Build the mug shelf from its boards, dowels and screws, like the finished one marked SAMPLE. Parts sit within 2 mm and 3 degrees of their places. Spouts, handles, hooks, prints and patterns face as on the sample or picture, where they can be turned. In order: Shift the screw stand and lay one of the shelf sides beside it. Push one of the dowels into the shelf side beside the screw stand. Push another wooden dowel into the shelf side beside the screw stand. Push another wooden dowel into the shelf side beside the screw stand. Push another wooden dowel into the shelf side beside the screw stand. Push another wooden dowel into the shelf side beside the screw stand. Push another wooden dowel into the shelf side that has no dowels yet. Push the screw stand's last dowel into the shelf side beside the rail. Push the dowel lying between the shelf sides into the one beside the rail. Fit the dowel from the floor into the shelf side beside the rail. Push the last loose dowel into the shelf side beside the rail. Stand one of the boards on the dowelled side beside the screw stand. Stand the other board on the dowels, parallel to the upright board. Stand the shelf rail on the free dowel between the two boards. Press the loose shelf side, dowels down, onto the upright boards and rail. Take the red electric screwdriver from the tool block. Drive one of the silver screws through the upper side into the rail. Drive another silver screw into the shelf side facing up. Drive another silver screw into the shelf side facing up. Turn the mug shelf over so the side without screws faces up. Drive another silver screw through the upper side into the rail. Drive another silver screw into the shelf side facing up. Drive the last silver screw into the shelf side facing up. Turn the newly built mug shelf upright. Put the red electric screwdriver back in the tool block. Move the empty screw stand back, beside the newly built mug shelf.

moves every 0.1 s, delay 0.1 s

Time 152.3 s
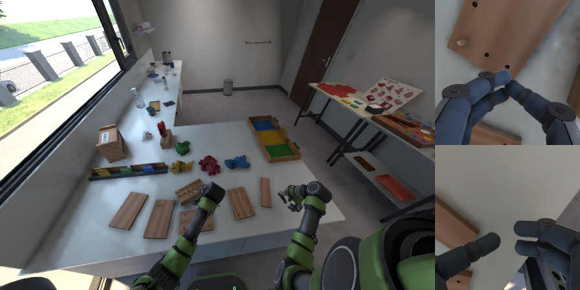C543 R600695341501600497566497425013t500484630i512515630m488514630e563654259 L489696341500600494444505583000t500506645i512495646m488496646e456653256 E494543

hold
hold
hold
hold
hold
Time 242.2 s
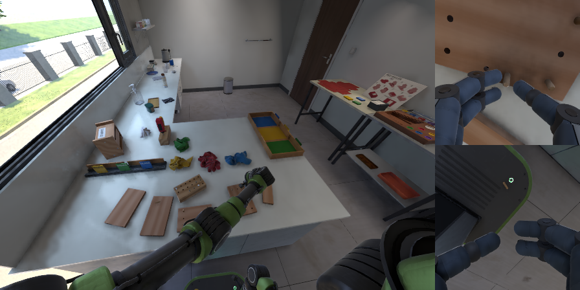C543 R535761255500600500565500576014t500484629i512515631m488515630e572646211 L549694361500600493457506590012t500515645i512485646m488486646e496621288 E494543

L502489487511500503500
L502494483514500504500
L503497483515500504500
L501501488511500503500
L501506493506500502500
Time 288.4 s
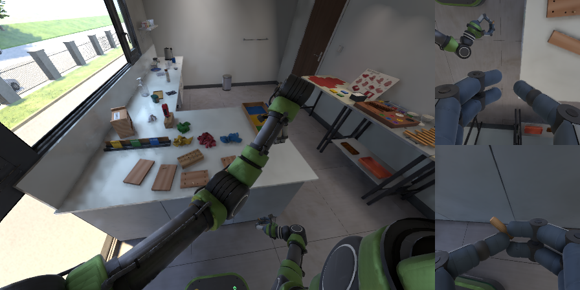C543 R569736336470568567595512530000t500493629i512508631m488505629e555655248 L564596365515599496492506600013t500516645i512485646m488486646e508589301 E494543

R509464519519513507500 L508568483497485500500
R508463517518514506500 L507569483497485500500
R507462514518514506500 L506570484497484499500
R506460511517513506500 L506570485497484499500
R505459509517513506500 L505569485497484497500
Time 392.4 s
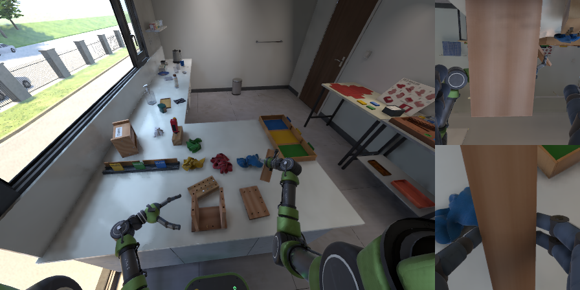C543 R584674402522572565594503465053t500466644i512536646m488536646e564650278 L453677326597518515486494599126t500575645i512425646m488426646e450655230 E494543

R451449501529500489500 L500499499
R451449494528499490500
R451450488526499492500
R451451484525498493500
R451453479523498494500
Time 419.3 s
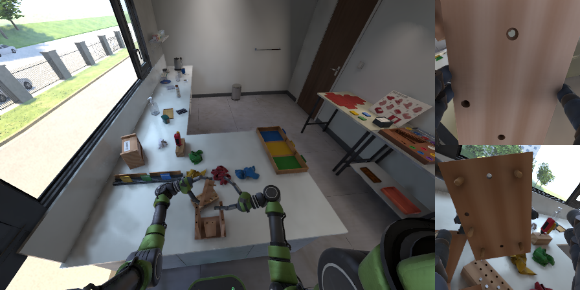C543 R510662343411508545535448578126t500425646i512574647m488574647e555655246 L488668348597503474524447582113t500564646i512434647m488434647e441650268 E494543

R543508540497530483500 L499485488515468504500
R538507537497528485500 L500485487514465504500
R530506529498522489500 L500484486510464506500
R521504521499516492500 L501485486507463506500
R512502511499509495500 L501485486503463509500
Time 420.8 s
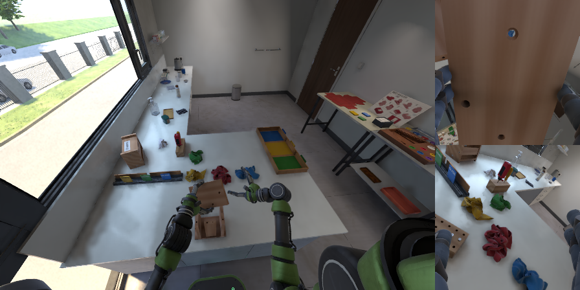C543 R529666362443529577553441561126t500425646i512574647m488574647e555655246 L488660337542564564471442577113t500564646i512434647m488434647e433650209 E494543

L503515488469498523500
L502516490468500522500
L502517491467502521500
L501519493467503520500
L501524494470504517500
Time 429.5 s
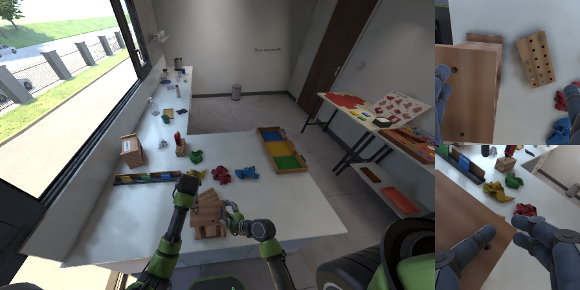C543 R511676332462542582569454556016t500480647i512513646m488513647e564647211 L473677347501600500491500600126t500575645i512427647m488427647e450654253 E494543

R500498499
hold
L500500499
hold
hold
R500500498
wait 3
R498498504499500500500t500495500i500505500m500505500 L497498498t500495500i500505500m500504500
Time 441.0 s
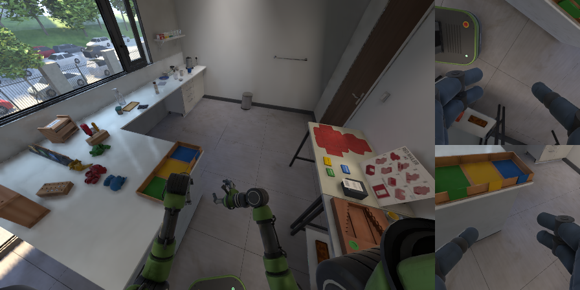C543 R506667351458554573571469563067t500457646i512541646m488541647e557655239 L464668343501600502486499599055t500537645i512464646m488465647e449654251 E494543

B522485507
B524483507
B527481508
B530479509
B533477510
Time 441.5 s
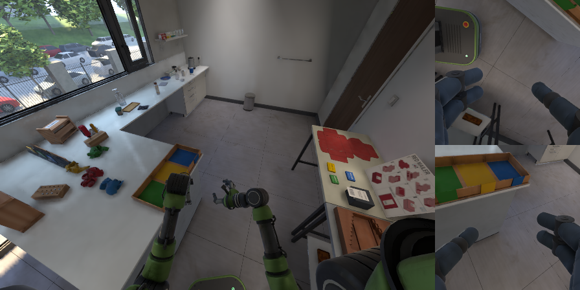C543 R506667350458554573571470563067t500457646i512541646m488541647e557655237 L464668343501600501486499599055t500537645i512464646m488465647e448654250 E494543

B535475510
B538473511
B541472512
B544470513
B546468513
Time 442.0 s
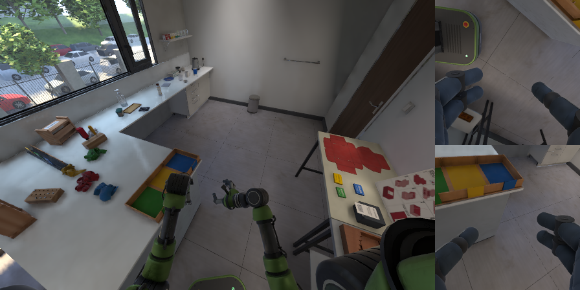C543 R506667350458554573571470563067t500457646i512541646m488541647e556655237 L464668343501600501486499599055t500537645i512464646m488465647e448654249 E494543

B548466514
B550465515
B553464516
B555462516
B556461516
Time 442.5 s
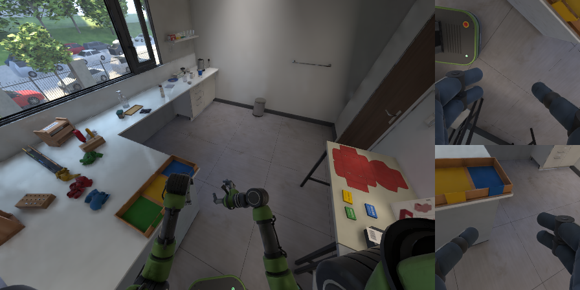C543 R506667350458554573571470563067t500457646i512541646m488541647e556655236 L464668343501600501486499599055t500537645i512464646m488465647e447654249 E494543

B558460517
B560459517
B561458518
B562457518
B563456519
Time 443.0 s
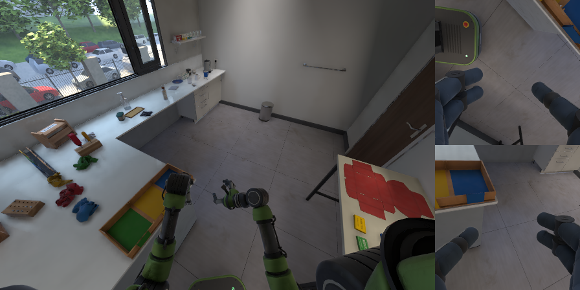C543 R506667350458554573571470563067t500457646i512541646m488541647e555655235 L464668343501600501486499599055t500537645i512464646m488465647e447654248 E494543

B565455519
B565455519
B566455519
B566455519
B567454519
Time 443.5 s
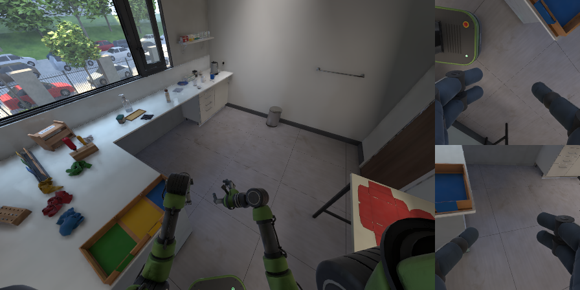C543 R506667350458554573571470563067t500457646i512541646m488541647e555655235 L464668343501600501486499599055t500537645i512464646m488465647e447654248 E494543

B567454519
B567454520
B567454520
B567454519
B566454519
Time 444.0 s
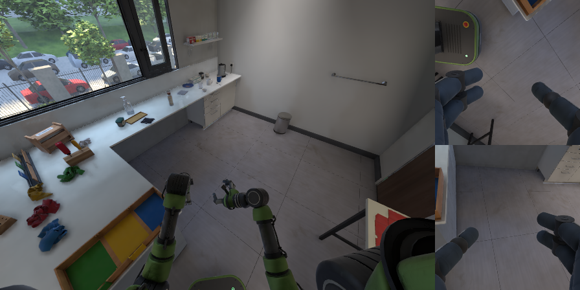C543 R506667350458554573571470563067t500457646i512541646m488541647e555655235 L464668343501600501486499599055t500537645i512464646m488465647e447654247 E494543

B565455519
B565456519
B564456519
B563457518
B561457518
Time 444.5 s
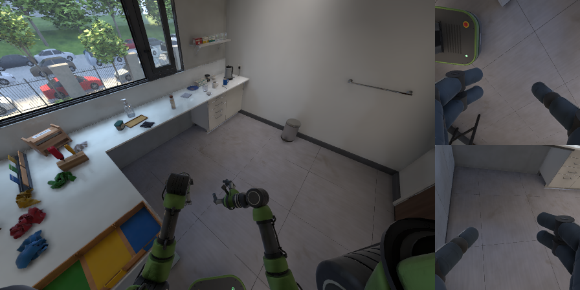C543 R506667350458554573571470563067t500457646i512541646m488541647e555655235 L464668343501600501486499599055t500537645i512464646m488465647e447654248 E494543

B560459517
B559459517
B557461517
B555461517
B553463516
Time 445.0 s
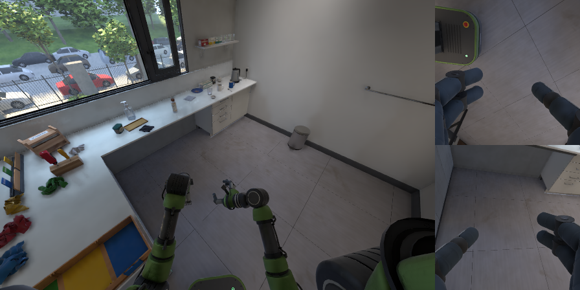C543 R506667350458554573571470563067t500457646i512541646m488541647e555655235 L464668343501600501486499599055t500537645i512464646m488465647e447654248 E494543

B552464515
B550466514
B547467513
B544469513
B542471513
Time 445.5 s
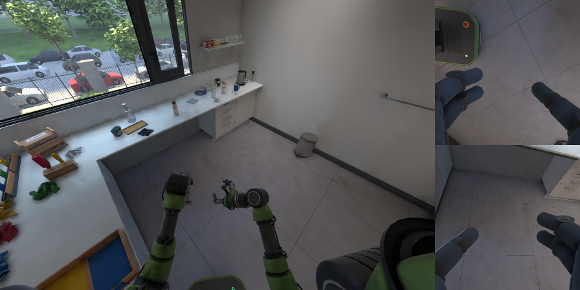C543 R506667350458554573571470564067t500457646i512541646m488541647e556655235 L464668342501600501486499599055t500537645i512464646m488465647e447654248 E494543

B540473512
B537474510
B534476510
B531478509
B528480508
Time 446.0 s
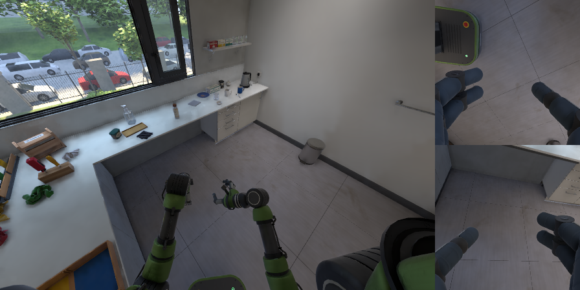C543 R506667350458554573571470563067t500457646i512541646m488541647e556655236 L464668342501600501486499599055t500537645i512464646m488465647e448654248 E494543

B525482507
B523484507
B520487506
B516489505
B513491504
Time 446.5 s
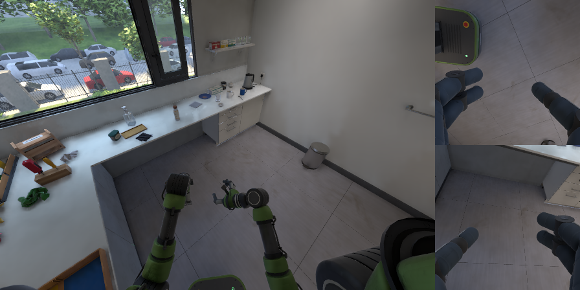C543 R506667350458554573571470563067t500457646i512541646m488541647e556655237 L464668342501600501486499599055t500537645i512464646m488465647e448654249 E494543

B510493503
B507495502
hold
B502499501
B504501501
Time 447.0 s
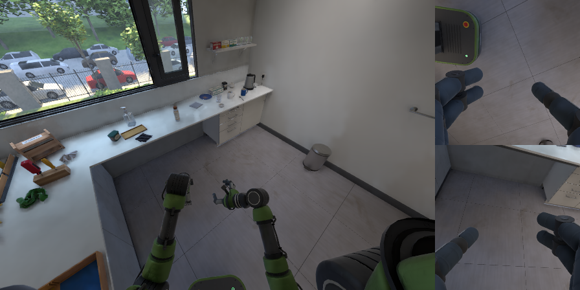C543 R506667350458554573571470563067t500457646i512541646m488541647e557655238 L464668342501600501486499599055t500537645i512464646m488465647e448654250 E494543

B509503503
L499500501 B513505504
B518506506
B523507508
B528509510
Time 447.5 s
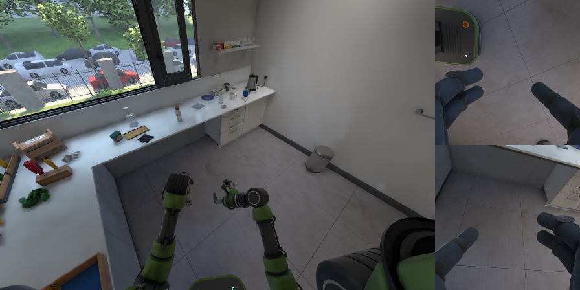C543 R506667351458554573571470563067t500457646i512541646m488541647e557655238 L464668343501600502486499599055t500537645i512464646m488465647e449654251 E494543

B531510511
B535512512
B538513514
B542514515
B546515516
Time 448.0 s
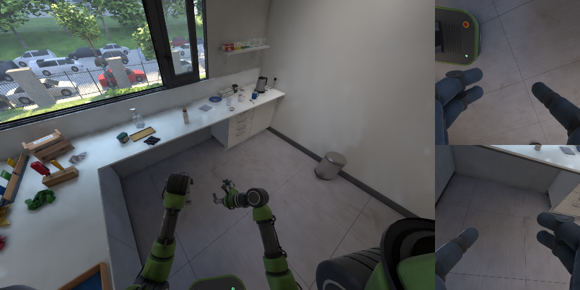C543 R506667350458554573571470563067t500457646i512541646m488541647e558655237 L464668343501600501486499599055t500537645i512464646m488465647e450654250 E494543

B550517517
B552518518
B555518519
B558519520
B560521521
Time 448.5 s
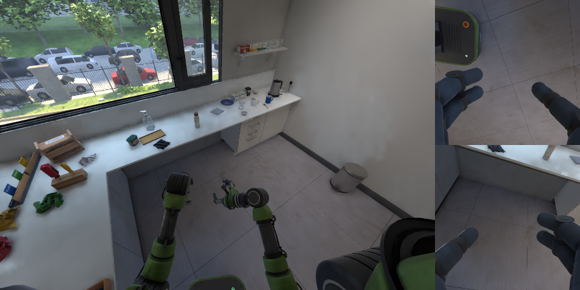C543 R506667350458554573571470563067t500457646i512541646m488541647e558655236 L464668343501600501486499599055t500537645i512464646m488465647e450654248 E494543

B561522522
B563522523
B565522523
B566522523
B567523523
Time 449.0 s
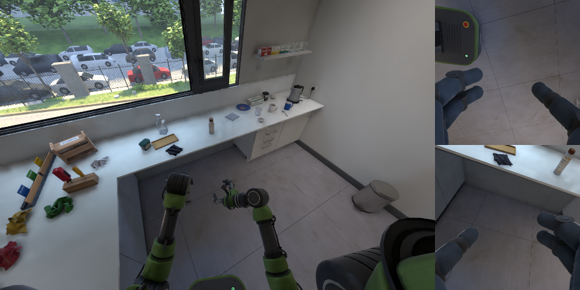C543 R506667350458554573571470563067t500457646i512541646m488541647e559655235 L464668343501600501486499599055t500537645i512464646m488465647e450654248 E494543

B568523524
B568523524
B567523524
B567523523
B566523523
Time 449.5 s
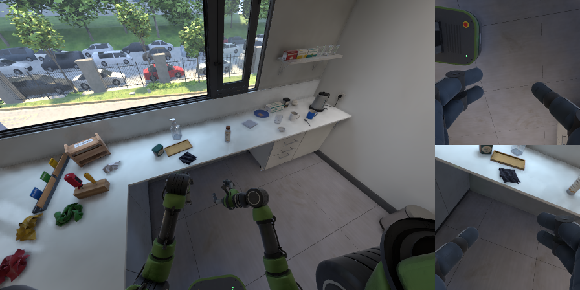C543 R506667350458554573571470563067t500457646i512541646m488541647e559655234 L464668343501600501486499599055t500537645i512464646m488465647e450654247 E494543

B565522523
B563522523
B562521522
B560520521
B558519520
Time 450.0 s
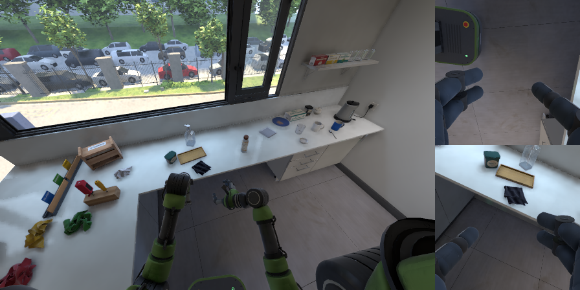C543 R506667350458554573571470563067t500457646i512541646m488541647e559655235 L464668343501600501486499599055t500537645i512464646m488465647e450654248 E494543

B556519519
B553518519
B550517518
B546516517
B543515515
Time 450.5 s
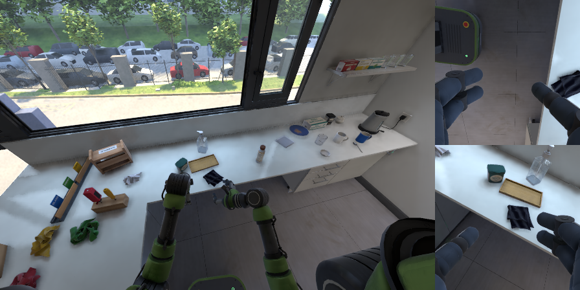C543 R506667350458554573571470563067t500457646i512541646m488541647e559655235 L464668342501600501486499599055t500537645i512464646m488465647e450654248 E494543

B539513513
B536511512
B531510511
B527509510
B523508508
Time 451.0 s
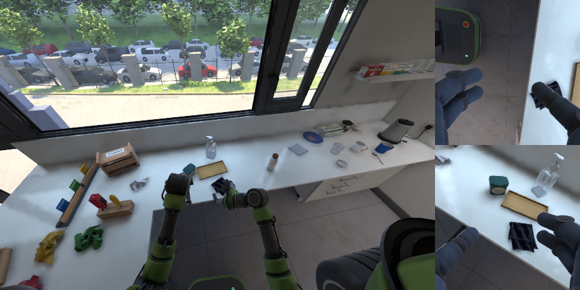C543 R506667349458554573571470563067t500457646i512541646m488541647e558655236 L464668342501600501486499599055t500537645i512464646m488465647e450654249 E494543

B519506506
B514505505
B510503504
hold
hold
